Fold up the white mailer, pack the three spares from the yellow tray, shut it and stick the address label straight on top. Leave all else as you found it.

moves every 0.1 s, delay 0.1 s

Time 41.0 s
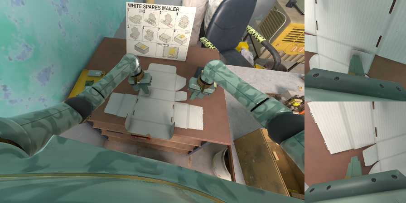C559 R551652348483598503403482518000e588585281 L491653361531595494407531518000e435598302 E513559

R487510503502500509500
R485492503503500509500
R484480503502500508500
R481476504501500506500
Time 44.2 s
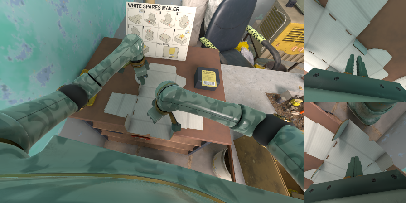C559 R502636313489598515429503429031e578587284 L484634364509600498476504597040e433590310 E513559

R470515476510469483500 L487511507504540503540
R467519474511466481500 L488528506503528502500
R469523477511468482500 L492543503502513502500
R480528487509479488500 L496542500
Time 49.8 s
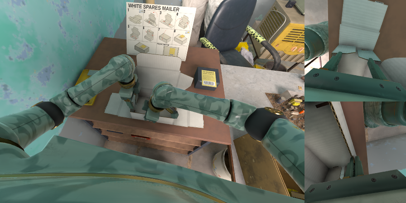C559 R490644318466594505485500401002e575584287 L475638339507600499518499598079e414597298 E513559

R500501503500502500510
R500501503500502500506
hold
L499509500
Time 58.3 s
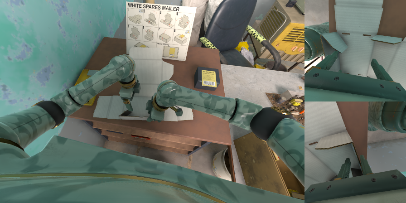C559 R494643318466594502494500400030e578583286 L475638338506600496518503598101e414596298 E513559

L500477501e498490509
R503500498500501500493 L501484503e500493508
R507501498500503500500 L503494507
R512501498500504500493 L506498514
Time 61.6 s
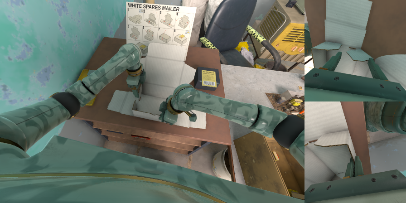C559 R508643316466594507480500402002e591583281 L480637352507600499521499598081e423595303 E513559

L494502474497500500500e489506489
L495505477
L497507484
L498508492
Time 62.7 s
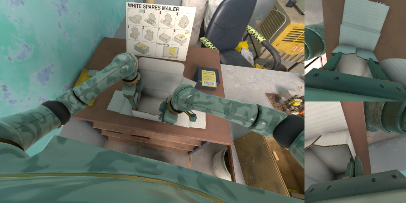C559 R508644316466594507480500402002e591583281 L478638341507600498521500598080e418597298 E513559

hold
R499500500
R500495500500500500500 L499508497
R500487500 L500509498
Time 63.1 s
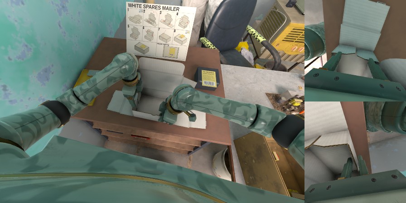C559 R508644317467594507480500402018e591583281 L478638341507600498521501598081e418597298 E513559

R501475500500501500500 L500510499
R502464501500502500500
R518467503497511498500
R543485505493525495500
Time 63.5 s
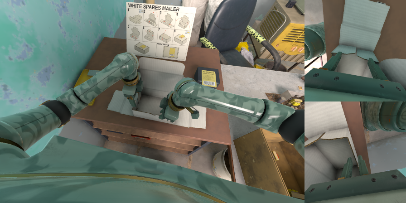C559 R510632317467594508476500403018e595575284 L478638342507600497521501598080e419597299 E513559

R560499506490535493500
R567506505489540492500
R568507505490541492500
R566507505490540492500
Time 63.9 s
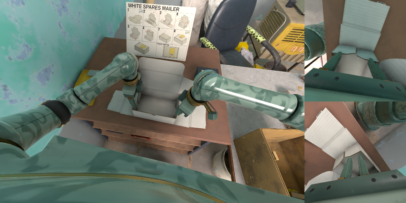C559 R535631319482598508430493429018e609569277 L478638342507600497521501598080e419597299 E513559

R565511505490540494500
R563518503491542496500
R555527501493541499500
R546535500495539502500
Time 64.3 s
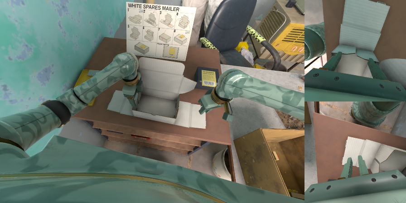C559 R563637321492600502401492485018e618567269 L478638342507600497521501598080e419597299 E513559

R531538500498530504500
R511536501500515504500
R499526502501504503500
R496512501
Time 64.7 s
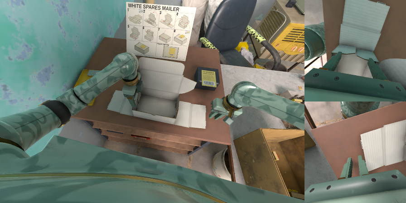C559 R573653321487599502403487521018e617573264 L478638342507600497521501598080e419597299 E513559

R498502501
hold
hold
hold
hold
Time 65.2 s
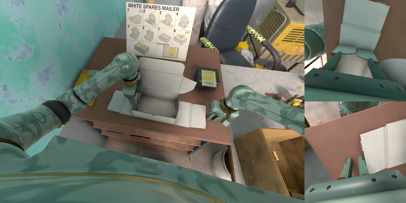C559 R573655322486599503403486521018e617573264 L478638342507600497521501598080e419597299 E513559

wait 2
R495501503500500502482
R490501505501500504500
R489501504501500504500
R491500503501500505500
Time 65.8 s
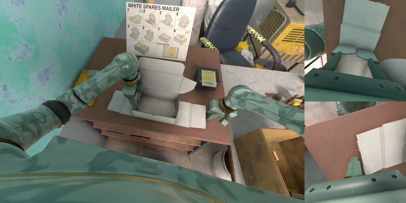C559 R570655323482598504404482521000e616574264 L478638342507600497521501598080e419597299 E513559

R492495503502500508500
R493489502502500510500
R491484503503500515500
R487483503504500519500
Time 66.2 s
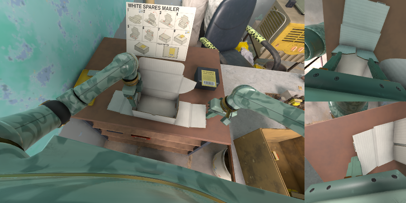C559 R567651323467594507408466520000e619574261 L478638342507600497521501598080e418597299 E513559

R484484504505500521500
R483488505505500521500
R489493504503501514500
hold
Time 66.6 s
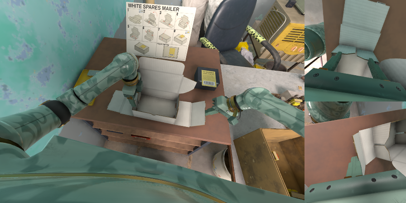C559 R561645325443581512420442517000e620576256 L478638342507600498521501598080e419597299 E513559

hold
hold
R495495502502500506500
R491490503503500513500
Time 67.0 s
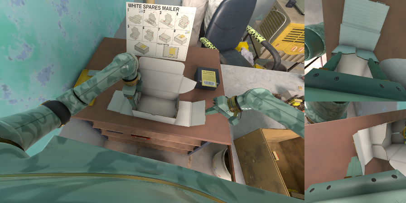C559 R560644325440579513423438517000e620576255 L478638342507600498521500598081e419597299 E513559

R488491504504500515500
R486497505504500513500
R485506504502500508500
R487513503
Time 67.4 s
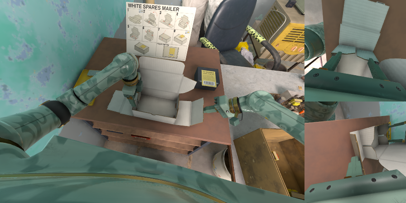C559 R555643326426566516436425514000e618581253 L478638342507600498521500598081e418597299 E513559

R491511502
hold
hold
hold
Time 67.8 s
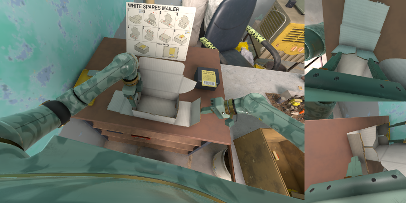C559 R553645327426565516436424514000e616583254 L478638342507600498521501598080e418597299 E513559

R497513501499500496500
R497522501498500493500
R497519501498499493500
R497510501
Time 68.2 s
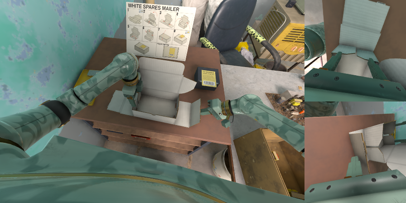C559 R553651327431571515431429515000e614584256 L478638342507600498521501598080e419597299 E513559

R496496501499500497500
R494485501
R490478502
R486476503500500501500
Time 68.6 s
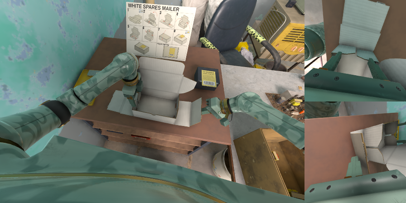C559 R551646327433573514429431515000e616581257 L478638342507600498521500598081e418597299 E513559

R482478505501500502500
R480482505501500502500
R486489504500500502500
hold
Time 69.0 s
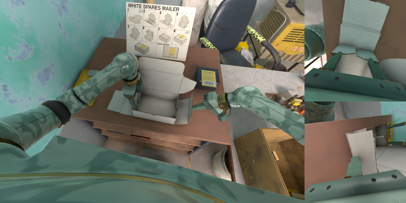C559 R545638328431571515431429515000e616580259 L478638342507600498521501598080e419597299 E513559

hold
hold
hold
L500510498501500500500
L500510498502500500500
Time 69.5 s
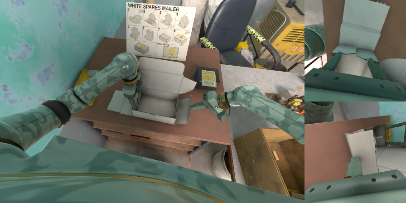C559 R545638328430570515431429515000e616580259 L478638342507600498521501598080e418597299 E513559

L500510498
hold
hold
L500510498503500499500
L500509498505500498500
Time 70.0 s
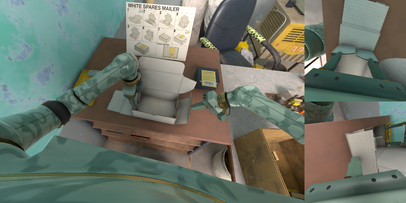C559 R545638328430570514431429514000e616580259 L478638342507600499521499598080e418598298 E513559

L499510498504500499500
hold
L499511497502500500500
hold
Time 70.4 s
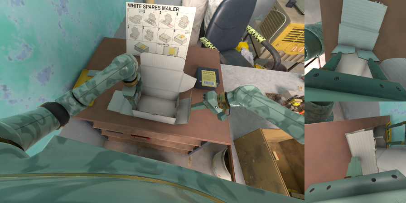C559 R544638328430570515431429515000e616580259 L478638342507600502521496598080e417598297 E513559

hold
R499501500500500499540
R499501500500500499540
R499500500500500500540
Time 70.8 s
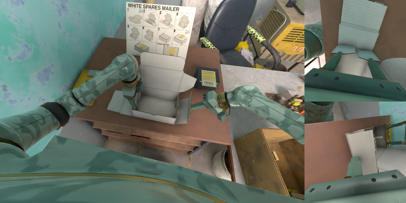C559 R545638328431571515431429515018e616580259 L478638342507600502522496598080e417598297 E513559

R499500501500500500530
hold
hold
R499501500
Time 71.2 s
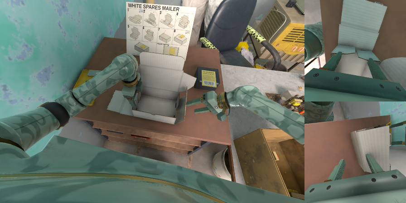C559 R544639328431571515431429514063e616580259 L478638342507600502522496598080e418598297 E513559

R496508501501500502500 L500511498502500499500
R492514502501500505500
R485506503500500503500
R477495505499500497500
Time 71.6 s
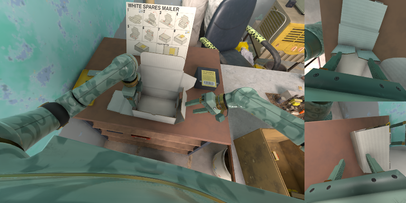C559 R542642329427567515434426514064e613583259 L478638342508600502522496598080e417598297 E513559

R467489507497500488500
R464489508495500479500
R467496507493499473500
R472504506493500471500 L500511497
